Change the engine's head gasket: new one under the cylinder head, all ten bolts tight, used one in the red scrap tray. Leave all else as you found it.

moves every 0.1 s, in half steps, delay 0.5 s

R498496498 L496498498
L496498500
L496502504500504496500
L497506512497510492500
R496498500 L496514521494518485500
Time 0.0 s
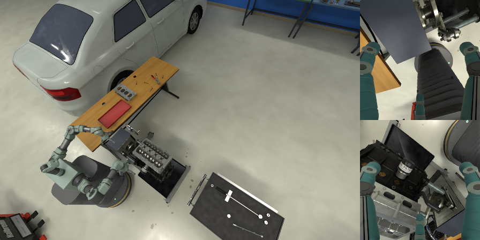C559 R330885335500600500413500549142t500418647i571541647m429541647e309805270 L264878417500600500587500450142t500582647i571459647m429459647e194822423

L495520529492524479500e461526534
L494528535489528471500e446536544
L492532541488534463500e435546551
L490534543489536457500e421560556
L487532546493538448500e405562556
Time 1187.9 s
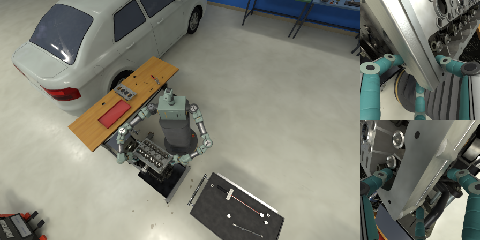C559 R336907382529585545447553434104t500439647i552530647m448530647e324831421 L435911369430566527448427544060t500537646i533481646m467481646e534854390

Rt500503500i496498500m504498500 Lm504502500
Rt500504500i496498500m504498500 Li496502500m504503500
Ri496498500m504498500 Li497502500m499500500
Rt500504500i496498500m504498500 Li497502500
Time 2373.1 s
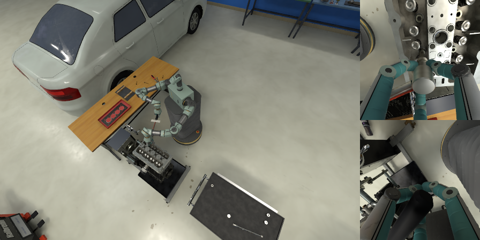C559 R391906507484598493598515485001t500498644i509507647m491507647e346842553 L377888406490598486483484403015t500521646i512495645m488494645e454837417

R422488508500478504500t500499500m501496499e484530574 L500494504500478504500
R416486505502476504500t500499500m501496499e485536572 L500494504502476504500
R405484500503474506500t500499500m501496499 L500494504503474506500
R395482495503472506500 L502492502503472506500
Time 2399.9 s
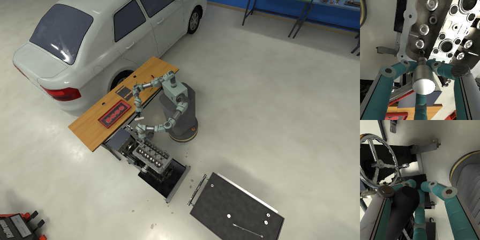C559 R335905517480598491596521518008t500484648i509505647m491505646e327861588 L360889418488598485518487402015t500521646i511494645m487496645e439834429

R625510501498522498500t499524489e514488420 L504498502498526498500
R616510498500520498500t499524489 L504498502498524498500i473529469m529517476
R608506497500520500500t499523489 L504498502498524498500
R600506496502518502500t499523489 L502496502498522498500
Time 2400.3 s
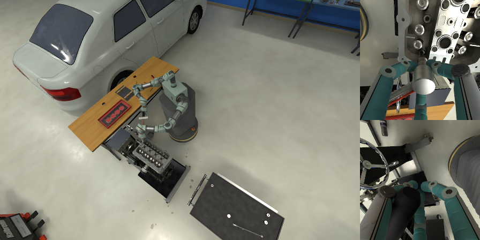C559 R349907519482598492598519504006t500487648i509505647m491505646e326858584 L360889418488598485503485401015t500521646i511494645m487496645e439835429

R594504492502516502500t499523489 L504496502498520498500
R586502493502512502500t499523489 L502496502500516500500
R500496500500498502500t499523489 L508494499500498500500
Rt499523489 L508494499500494502500
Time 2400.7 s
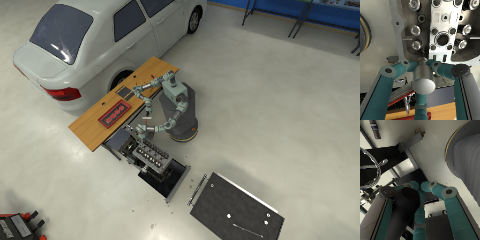C559 R366909518484598492598515488005t500488647i509505647m491505646e328856573 L361889418488598485488484402015t500521646i511494645m487496645e440836429

R480494504t499523489
Rt499517491 Lm531517475
Rt499514492m500499500
Rt499513493
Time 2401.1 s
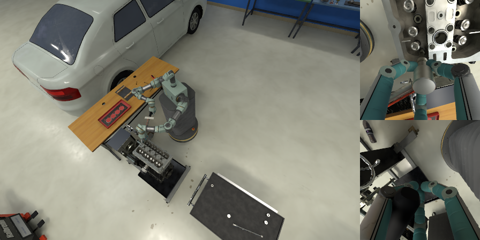C559 R374910517485599493597513480005t500488647i509505647m491505646e330854566 L361889418488598485480483404015t500521646i511494645m487495645e440837428

Rt499512493
R512494503503496506500t499511494 L506496501500498500500
R493490509505486510500t499510495e500504504 L500496504502490502500
R471486513505478514500t499509495e494502523 L497496506502484502500
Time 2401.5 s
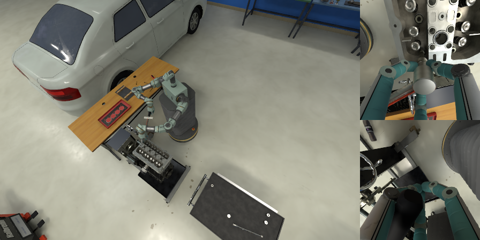C559 R369910518486599492598513483001t500496644i509506647m491506647e328855571 L361889418488598485484483403015t500521646i511494645m487495645e440836428

R455478513505476514500t499508496e492502535 L497494506502480502500
R455470511503482510500t499507496e491488533 L497490506502484500500
R471458511t499505497 L499484506
R489454509500496504500t500503498 L501476508500496500500
R503454508500498504500t500502498 L503470508
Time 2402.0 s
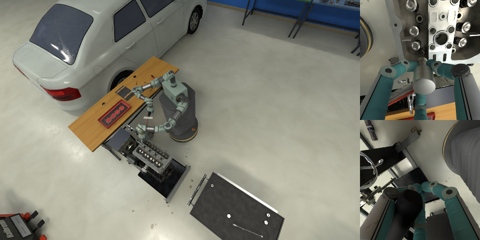C559 R366909518484598492598515490001t500496644i509506647m491506647e328856573 L360889418488598486489484402015t500521646i511494645m487495645e439836429

R501460506t500501499 L505470508498498500500
R490468505500496502500t500501499 L505476506500496500500
R482478504500494502500t500500499m500496500 L504482504
Rt500499500 L502490502500496500500
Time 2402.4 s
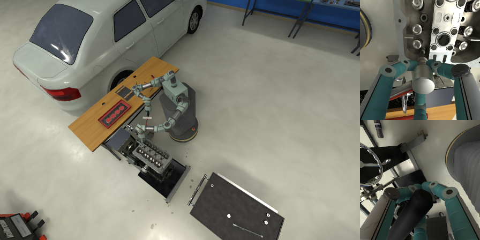C559 R360905520482598492598518498001t500496644i509507647m491507647e327854578 L360888418490598486496485401015t500521646i512495645m489494645e437835430

R494492503t500499500m500496499
R500494502t500499501m501496499
Rt500499500m501496498
Rt500499500
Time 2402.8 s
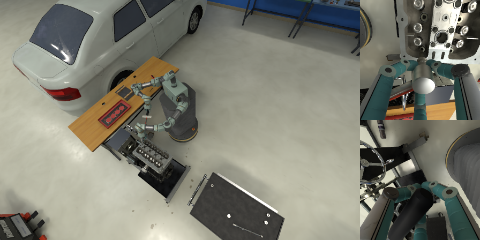C559 R359899521480598493598520500002t500495644i509506647m491507647e326848578 L360884419490598486498485401015t500521646i512495645m489494645e437833431

hold
Rm501496499
Rt500501500
hold
hold
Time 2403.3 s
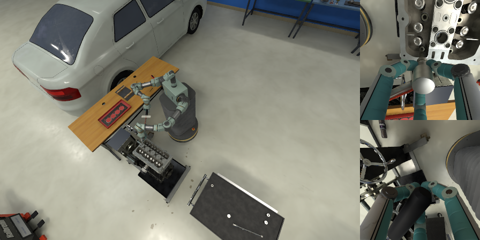C559 R357899521480598493598520502004t500491646i509505647m491506647e326847580 L360884419490598486499486401015t500521646i512495645m489494645e436832431

Rt500502499
Rt500503499 Li471527469m528520475
L502494504
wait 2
R502496500498502498500 L502494502498498502500
R502496500498504498500 L500492502498494502500
Rt500503499
R502494500 L502494502500496500500
L502494504500498500500
hold
Rm501495499 L502494504
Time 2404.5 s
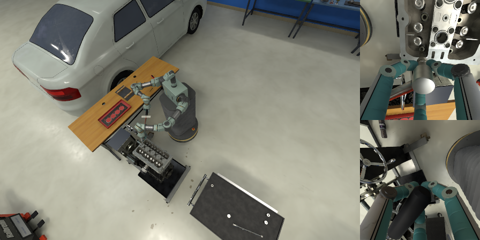C559 R357899521480598492598520501005t500489647i509505647m491505647e326848580 L360884419490598485500485401015t500521646i512495645m489494645e436832431

hold
R504498500t500504498 L504498502
R504502500 L504504500500500500500
R504506500m500495499 L504508500
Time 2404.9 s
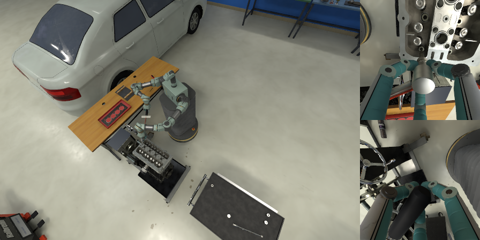C559 R357899521481598492598520500005t500489647i509505647m491506647e326848580 L360884419490598485502485401015t500521646i512496645m489494645e436832431

R504506500 L504508500
R502506500 L502504502
R502504500 L502504502
R500504500 L502504502
R502504500 L502506502i470526469m527521475
R502506500 L502506500
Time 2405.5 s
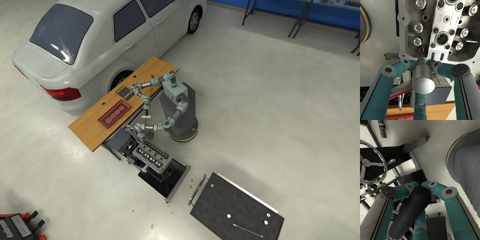C559 R357900520480598492598520500004t500490647i509505647m492506647e326849580 L360885418490598486503486401015t500521646i513496645m489494645e436833431

R500506498 L502510500
R500504498m499494499
L502510498
Rm499494499 L502510498
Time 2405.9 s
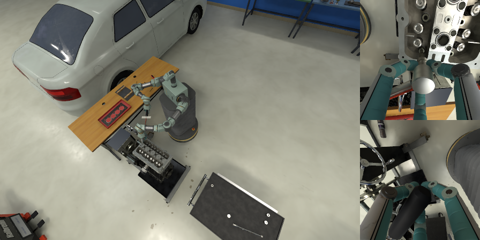C559 R357902520480598492598520500004t500490647i509505647m492506647e326850579 L359887418490598485503486401015t500521646i513496645m489494645e436834431

Rm499494498
hold
hold
R502490498 L504504498t501465477i470525470
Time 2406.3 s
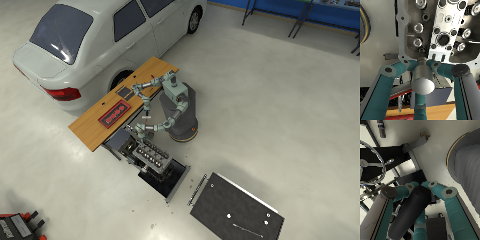C559 R357904520481598492598520500004t500490647i509505647m492505647e326852580 L359887418490598485503485401015t500521646i512496645m489494645e436835431

R502484498 L504500498
Rm498495500 L504498498
R504488498 L506500497
R506492499m498495500 L506500501
R506494501 L508500503t501465477m526522476
R506494503 L507500505
